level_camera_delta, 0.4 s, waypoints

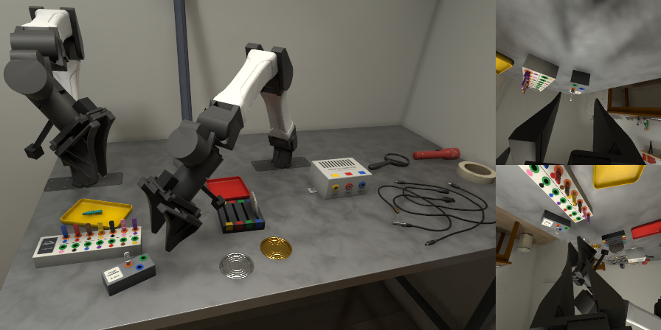R -271 336 546, 68 71 -18, 14 12 98, 26. L -138 445 497, -57 69 -44, 63 3 -78, 58. Camera 515, 3 48 88, 100 -6 0

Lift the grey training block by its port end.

R502499499498496500500 L473546481499502497500
